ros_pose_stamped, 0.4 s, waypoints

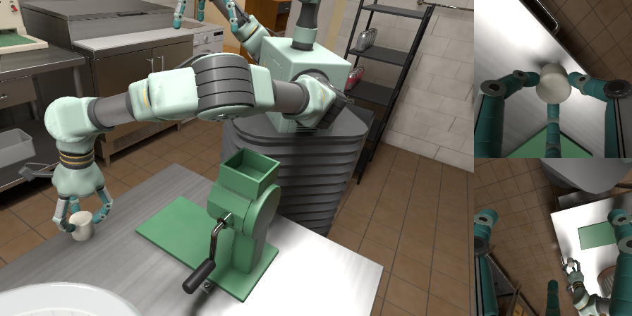R 314 12 414, 0 0 -100, 0 100 0, 142, tips 0 -82 147, 71 41 147, -71 41 147. L 603 318 50, 11 0 -99, 50 -87 5, 42, tips 0 30 146, 25 -14 146, -25 -14 146. Camera 430 865 561, -24 -81 -54, -97 21 11
right_pose: {position: {x: 0.3138, y: 0.0119, z: 0.4137}, orientation: {x: 0.000, y: -1.000, z: 0.001, w: 0.002}}
right_gripper: {position: 0.1421}
right_thumb: {thumb_x: 0.0000, thumb_y: -0.0818, thumb_z: 0.1467}
right_index: {index_x: 0.0707, index_y: 0.0408, index_z: 0.1467}
right_middle: {middle_x: -0.0707, middle_y: 0.0408, middle_z: 0.1467}
left_pose: {position: {x: 0.6030, y: 0.3177, z: 0.0501}, orientation: {x: 0.965, y: 0.258, z: 0.051, w: 0.014}}
left_gripper: {position: 0.0417}
left_thumb: {thumb_x: 0.0000, thumb_y: 0.0299, thumb_z: 0.1459}
left_index: {index_x: 0.0247, index_y: -0.0135, index_z: 0.1457}
left_middle: {middle_x: -0.0250, middle_y: -0.0138, middle_z: 0.1457}

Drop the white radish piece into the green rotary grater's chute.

right_pose: {position: {x: 0.3135, y: 0.0117, z: 0.4138}, orientation: {x: 0.000, y: -1.000, z: 0.000, w: 0.001}}
left_pose: {position: {x: 0.5817, y: 0.3225, z: 0.0949}, orientation: {x: 0.965, y: 0.258, z: 0.051, w: 0.014}}
left_gripper: {position: 0.0268}
left_thumb: {thumb_x: 0.0000, thumb_y: 0.0216, thumb_z: 0.1433}
left_index: {index_x: 0.0135, index_y: -0.0078, index_z: 0.1411}
left_middle: {middle_x: -0.0139, middle_y: -0.0080, middle_z: 0.1412}
